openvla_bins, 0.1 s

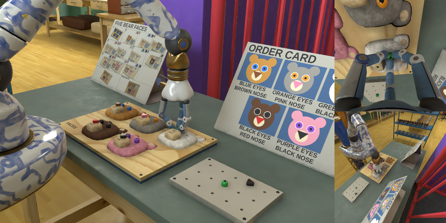R 30 44 1037, 0 92 38, 99 -4 11, 11, tips 0 -13 146, 11 7 146, -12 6 146. Base. Camera 488, 0 -92 -38

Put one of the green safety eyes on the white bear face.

128 128 128 128 128 128 0 128 127 129 129 129 128 126 129 129 128 128 128
